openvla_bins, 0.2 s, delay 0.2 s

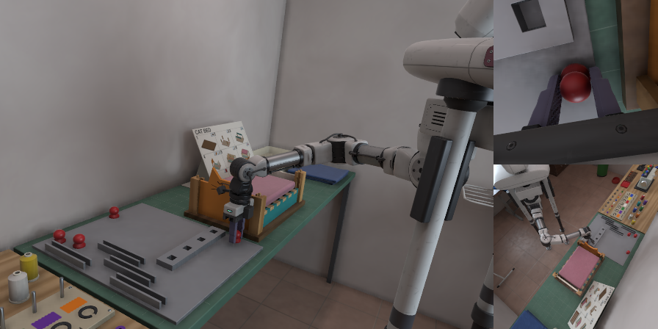R -34 230 1138, -10 96 27, 48 -19 85, 33. Base. Camera 1318, 10 -96 -27

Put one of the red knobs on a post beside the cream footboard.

130 113 124 128 128 128 0 128 128 128
